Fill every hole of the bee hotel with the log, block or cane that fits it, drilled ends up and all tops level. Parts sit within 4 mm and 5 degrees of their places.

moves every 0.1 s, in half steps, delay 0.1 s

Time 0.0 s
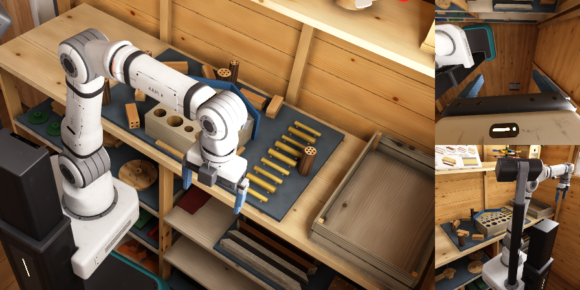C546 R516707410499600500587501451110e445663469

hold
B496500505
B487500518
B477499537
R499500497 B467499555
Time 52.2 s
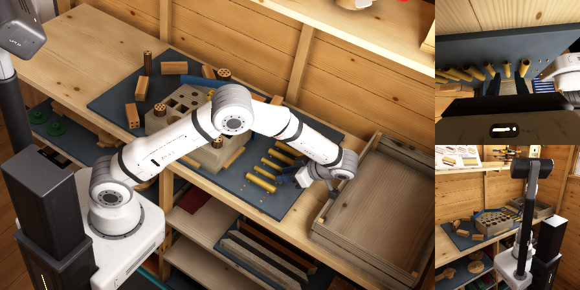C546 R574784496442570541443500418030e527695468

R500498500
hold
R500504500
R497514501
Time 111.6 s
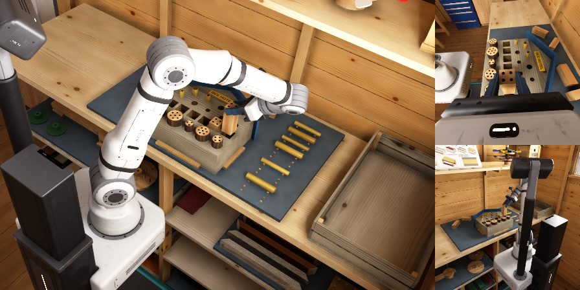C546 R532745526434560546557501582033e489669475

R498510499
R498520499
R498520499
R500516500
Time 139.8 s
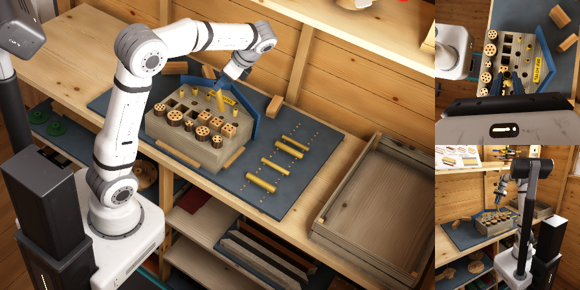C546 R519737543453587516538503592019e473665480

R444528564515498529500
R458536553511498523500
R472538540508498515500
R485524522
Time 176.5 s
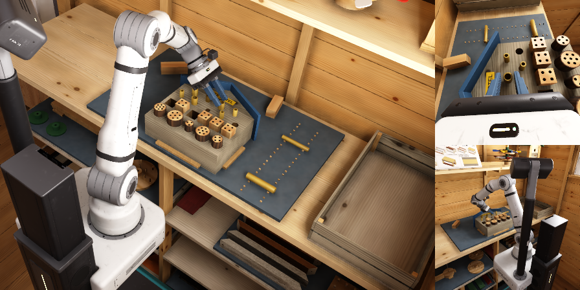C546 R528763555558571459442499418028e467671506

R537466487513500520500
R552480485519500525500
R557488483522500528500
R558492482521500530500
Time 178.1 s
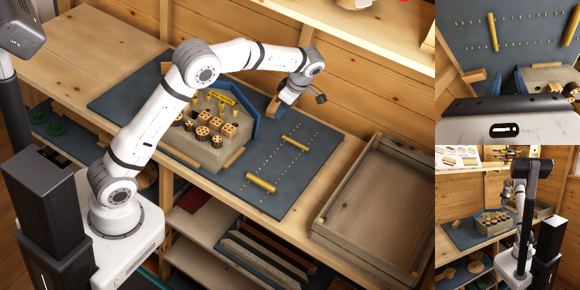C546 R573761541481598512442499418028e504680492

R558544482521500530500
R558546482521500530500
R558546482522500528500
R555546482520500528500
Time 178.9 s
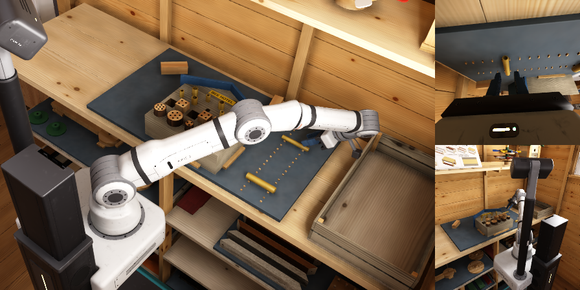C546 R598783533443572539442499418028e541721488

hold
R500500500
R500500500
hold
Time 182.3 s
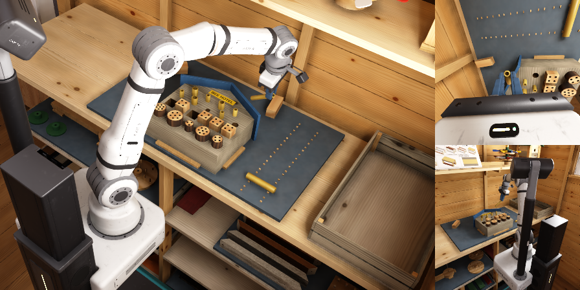C546 R563744542505597522444521420013e482667482

R433482514480508472500
R433486514478508472500
R436490513477508473500
R436492513477508475500
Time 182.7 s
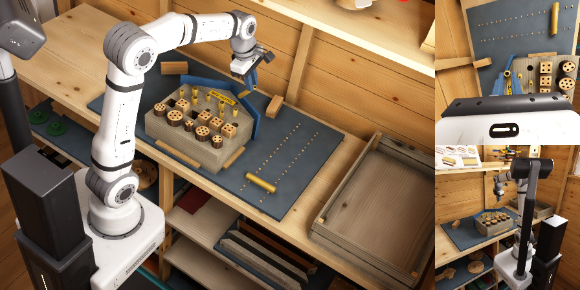C546 R547739546530595504444521420013e467663479

R434494512476506477500
R434492512473506478500
R437492511473506478500
R438496512471506481500
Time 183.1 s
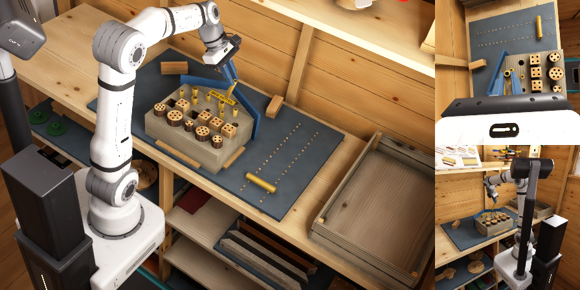C546 R533738549546587484443515419013e461663479

R440500509470504483500
R447508508471502486500
R457518506473502491500
R469534505480502495500
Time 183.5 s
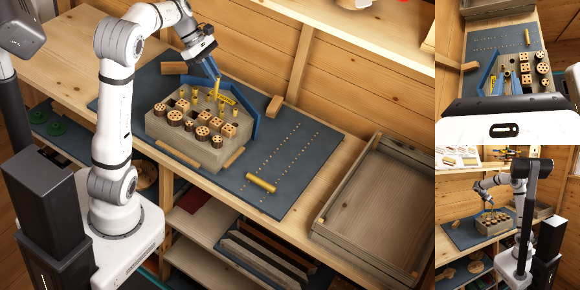C546 R520738551556575465443505418013e460664486

R479542503487502496500
R488528501
hold
hold
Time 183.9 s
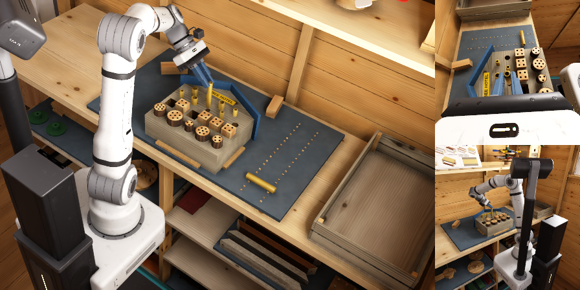C546 R516745552558570459442500418013e460666493

hold
R500510500
R497522501
R497522501
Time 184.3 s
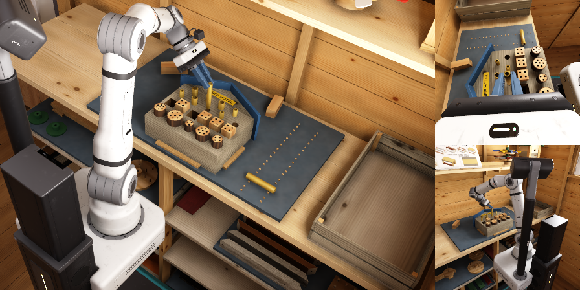C546 R516746552558571459442500418013e460666493

R500516500
R501508498
hold
R500500500
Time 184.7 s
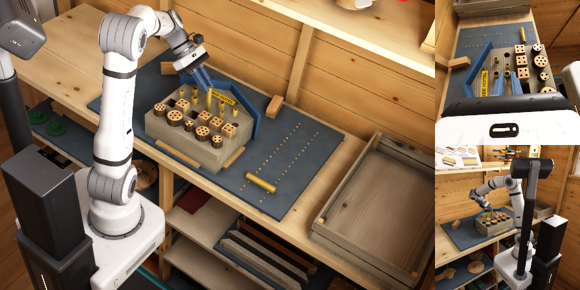C546 R516749552558570459442500418013e460666495

hold
R500504500
R500526500
R500550500
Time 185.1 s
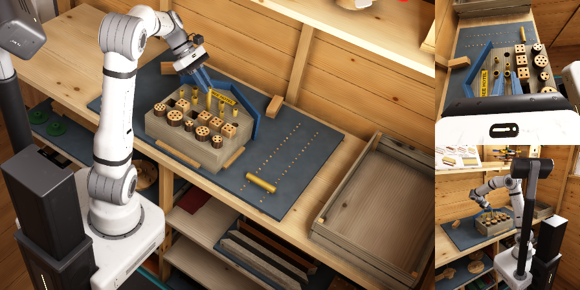C546 R516750552558571459442500419013e460666495

R500564500
R500566500
R498554499
R498534499
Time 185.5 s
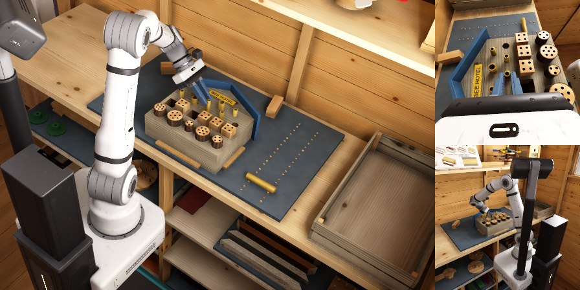C546 R516764551558570459442500419013e462668501

R498516499
R500504500
R500500500499500502500
hold
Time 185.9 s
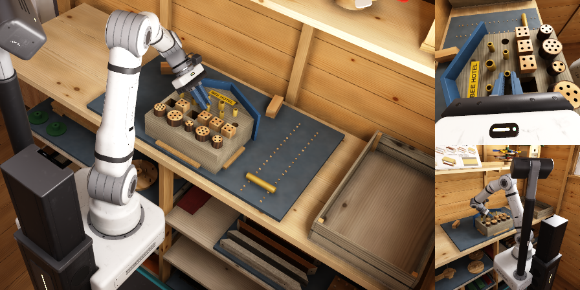C546 R516767551558570459442500418013e463669503

R500500500
R500500500500500500510
R500500500500500500509
hold
hold
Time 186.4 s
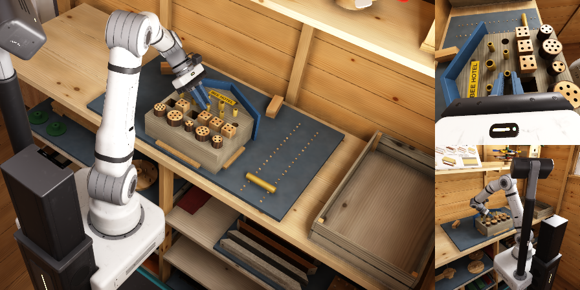C546 R516767551558570459442499418020e463670503

R500494500
R500466500
R502442496501500503500
R514450480506500510500
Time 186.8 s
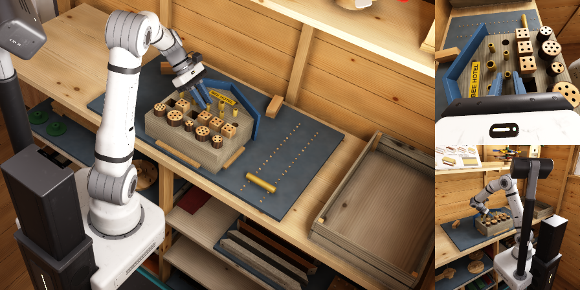C546 R516764552558570459442499418022e462669502

R528470465514500518514
R538486454519500525500
R541492449521500530500
R541498449521500530500
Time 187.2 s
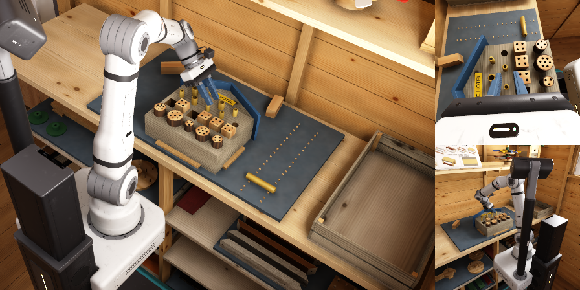C546 R521757545548581465442499418030e462665489

R541500449521500530500
R542500447521500530500
R542500447522500528500
R541502449522500528500
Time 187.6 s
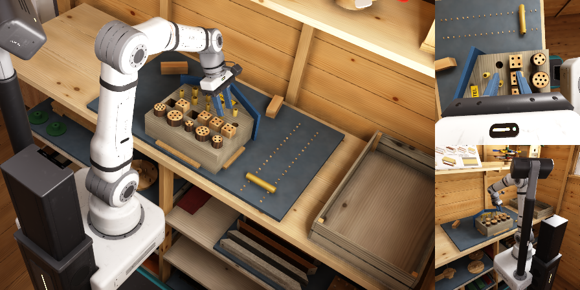C546 R531756533527594480442499418036e462663478

R541504449521500530500
R541510449521500530500
R541516449521500530500
R542524447521500530500
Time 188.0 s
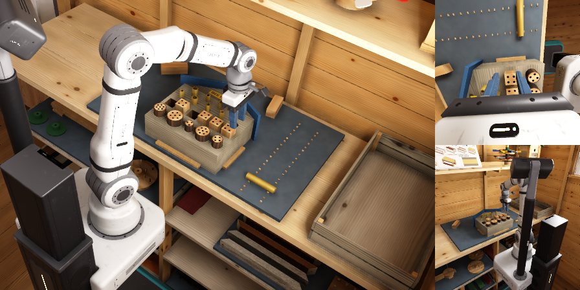C546 R540758522504600496442499419036e466663474

R542532447521500530500
R541536449519498529500
R541534449520498528500
R541534449521500530500
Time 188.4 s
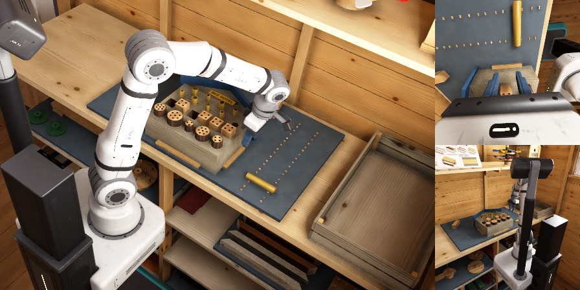C546 R549764510481597512442499418036e480666475

R540534446521500530500
R542536447521500530500
R541534449521500530500
R541536449520500528500
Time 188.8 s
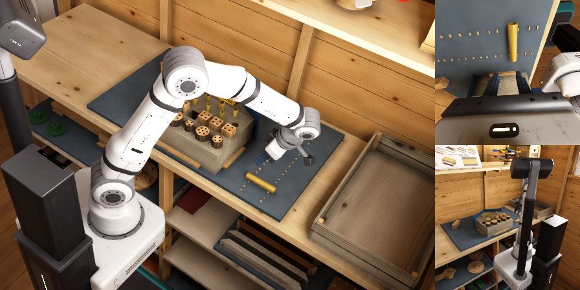C546 R558772499460587528442499418036e500674471

R537536451518500527500
R529536463515500520500
R519536474511500514500
R509522487
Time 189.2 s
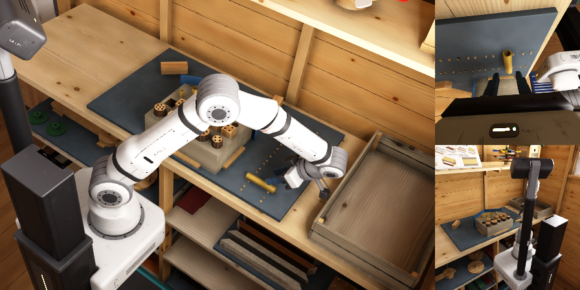C546 R566780489444573539442499418036e519687465

R502506496501500503500
hold
R500500500
R501502498
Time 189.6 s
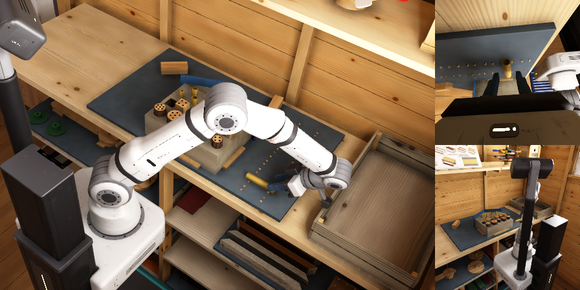C546 R567782487441570541442499418036e523690464

R500512500
R499524502498500499500
R500528500
R500526500500500500493
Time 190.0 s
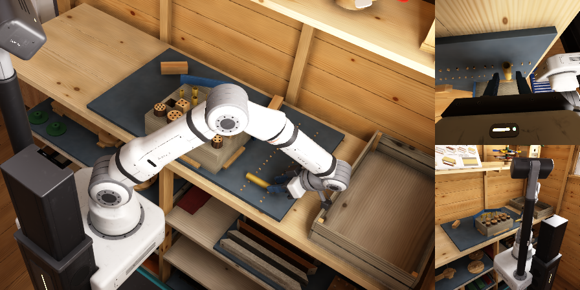C546 R567785487441570540442499418036e524691464

R500520500
R500512500
R500504500
hold
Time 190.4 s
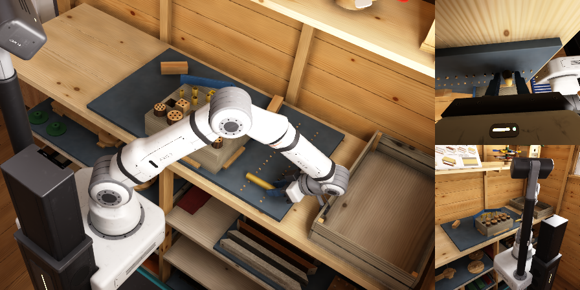C546 R567790487441570540442499418029e525693464

R500500500500500500471
hold
hold
hold
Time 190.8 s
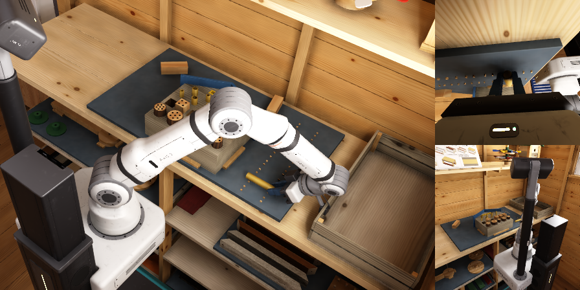C546 R567790487441570540442499418019e525693464

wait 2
R494468508496500494500
R489438517492498485500
R482426527487496476500
R479430534485496472500
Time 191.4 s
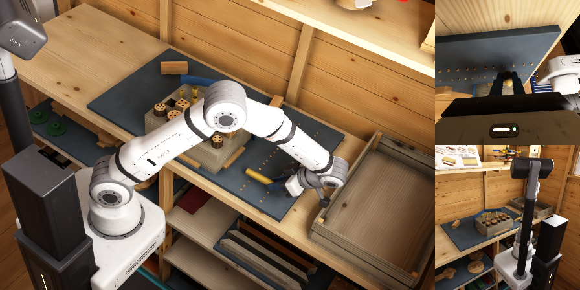C546 R566783489445574538443500418019e520687465

R477430538485494471500
R477432538484494470500
R478434536484496470500
R479436539484496468500
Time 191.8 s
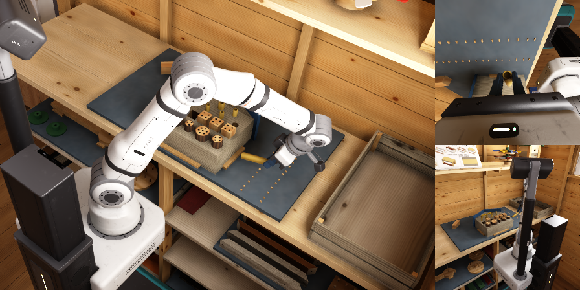C546 R561768497462589526446502416019e500674471

R477436538484496468500
R477434538484496470500
R480436537484494470500
R480440537484494470500
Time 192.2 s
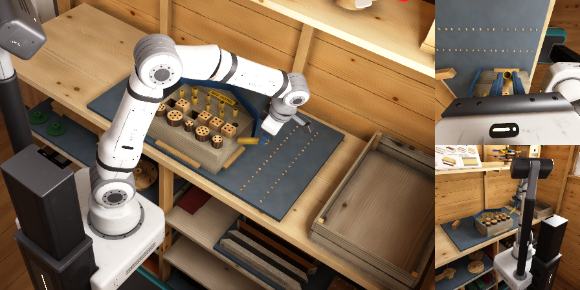C546 R556754505484598514450504414019e480666473

R480448537484496470500
R480458537484496468500
R479466539484494468500
R479468539484494470500
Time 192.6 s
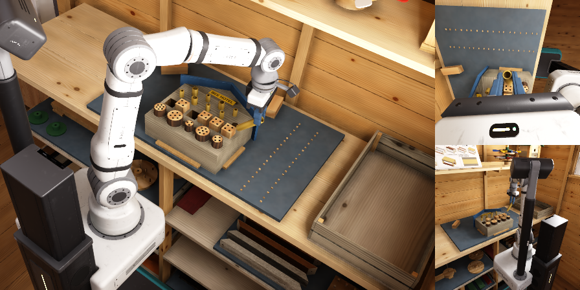C546 R552742513508600501454504411019e466662472

R480474537484496470500
R480480537484496470500
R479484539484496470500
R479492539484494470500
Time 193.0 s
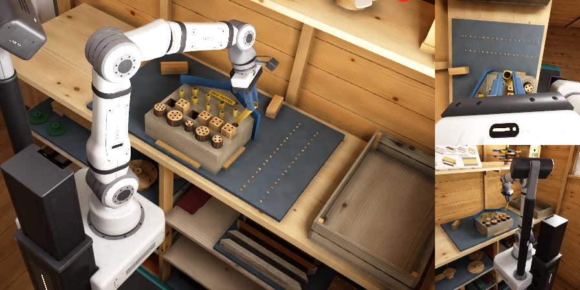C546 R547736522531594489459503409019e458662470

R479498539484494468500
R478502536484496468500
R479516534485496472500
R482534531487496476500
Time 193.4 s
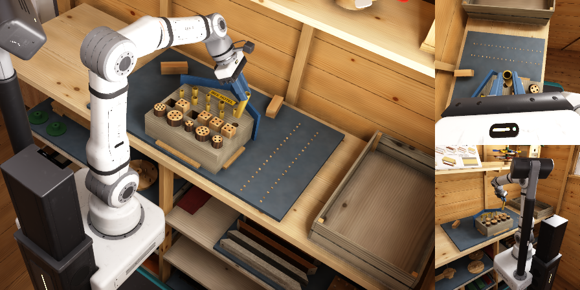C546 R542735530554582480463501407019e456662470

R489546523491496482500
R490544515495498488500
R495528506496500494500
hold
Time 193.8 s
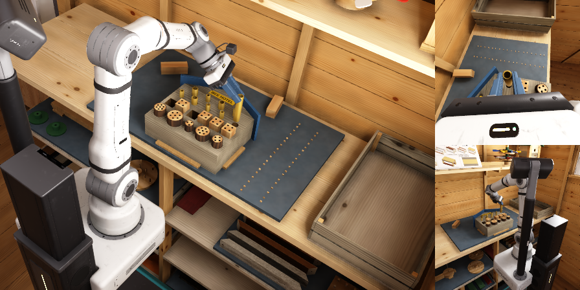C546 R539744536565572475465499406019e459662476

hold
hold
R500510500
R498520499
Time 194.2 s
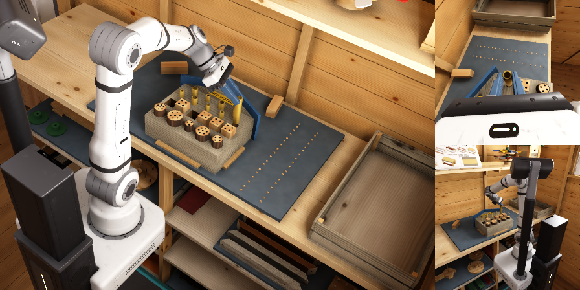C546 R539745536566571475465499406019e459662477

R498522499
R499518502
hold
R500502500
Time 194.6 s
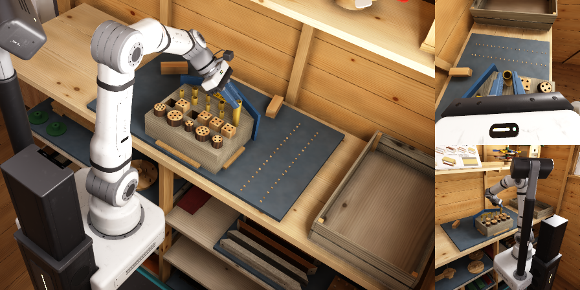C546 R539749536566571475465499406019e460663479

hold
hold
R500526500
R500552500
R500568500
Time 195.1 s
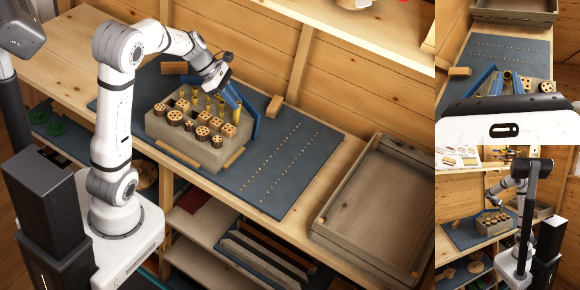C546 R539752536566571475465499406019e461663480

R500566500
R498552499
R498534499
R500516500
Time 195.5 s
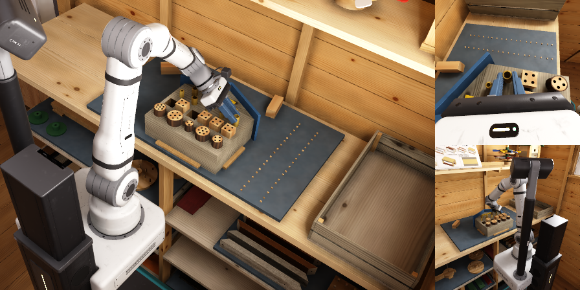C546 R539765536566571475465499406019e465665487

hold
hold
R500500500502500501510
R500500500502500501509
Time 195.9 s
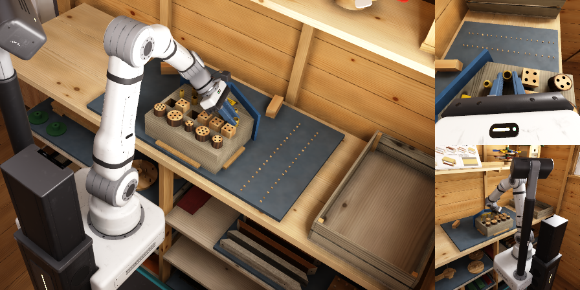C546 R539767536566571475465499406019e465665488

R500500500500500500500
hold
R500494500
R500466500
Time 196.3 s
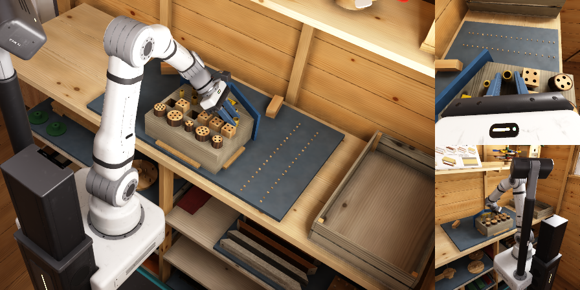C546 R539767536566571475465499406028e465665488

R503438504499496502500
R513442515496486507500
R524464528494478513521
R532480535494472517500
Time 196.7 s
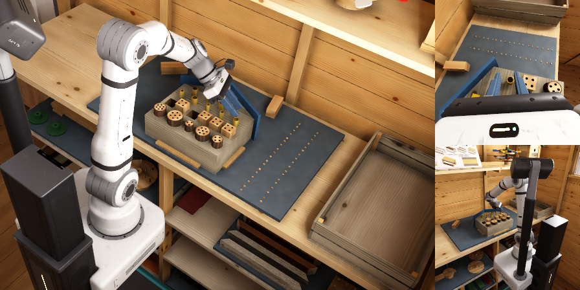C546 R540758537565572477470497405028e463664483

R533486538493468519500
R533490538493466519500
R533494538493466519500
R533496538492468516500
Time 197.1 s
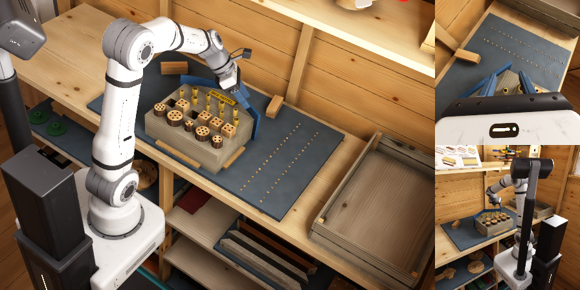C546 R548754546558581489497489401049e465664484

R533498538492468516500
R532504540493466519500
R531510537493466519500
R532518535493466519500
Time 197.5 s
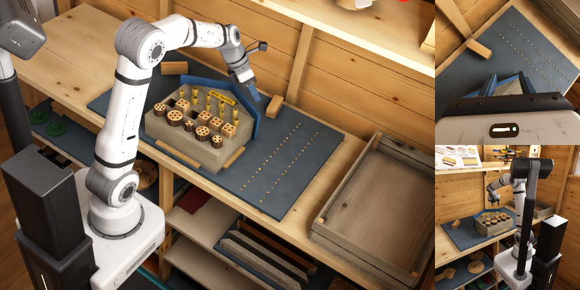C546 R555755555547588497523485404049e471666489

R531524537493466519500
R531528537493468519500
R529530536492468516500
R530530535492466516500
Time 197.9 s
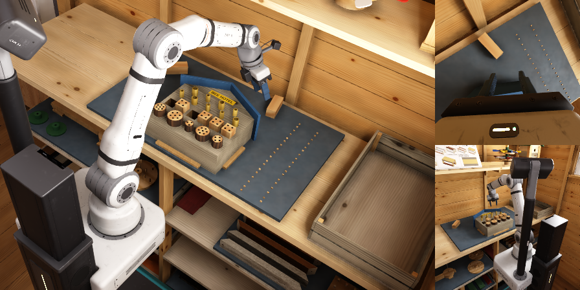C546 R562760563534594502548485413049e481671496

R530530535493466519500
R530532535493468519500
R532534535493468519500
R530534535493466519500
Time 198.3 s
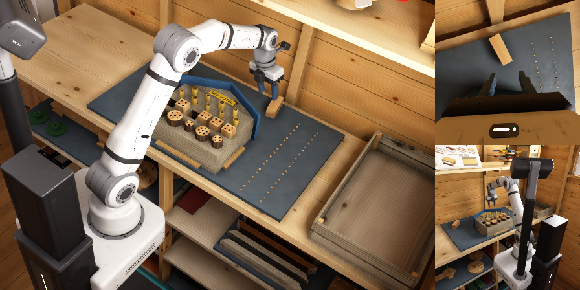C546 R568767571520598503569488429049e492679505

R530534535494466517500
R529534532494468517500
R525534530494472517500
R522538524494478513500
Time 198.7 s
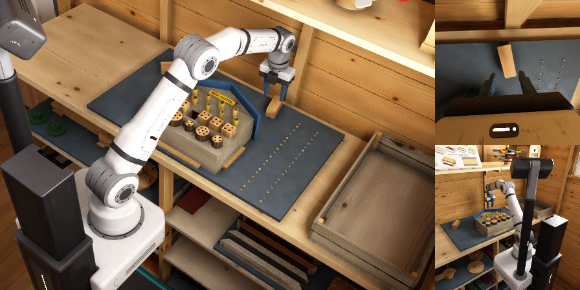C546 R575775578505600501586496449049e504691514

R516536517496482509500
R507520508
R501506503
hold
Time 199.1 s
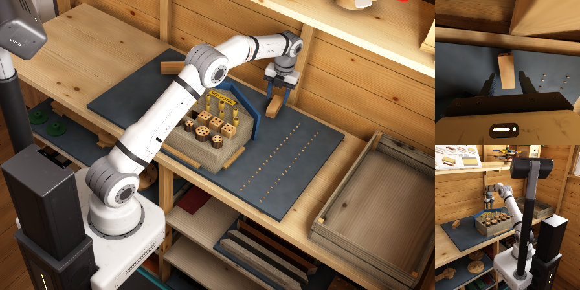C546 R577781581499600499591500458049e511701519

R500500500
R502502501
R500516500
R500534500
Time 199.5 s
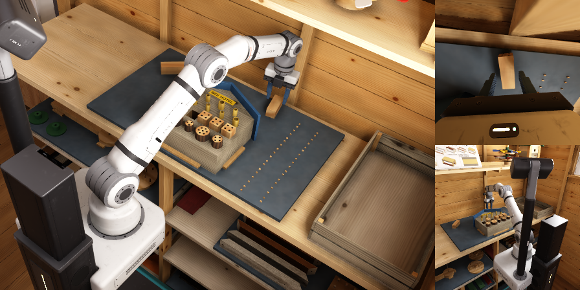C546 R577781581499600499591500458049e511701519

R500542500
R500538500500500500493
R498526499
R500516500
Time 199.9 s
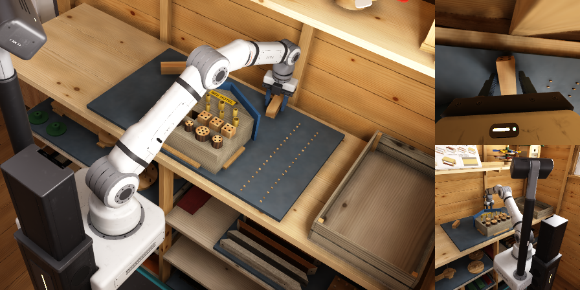C546 R577790581499600499591500458049e512703520

hold
hold
R498500499500500500460
R498500499500500500460
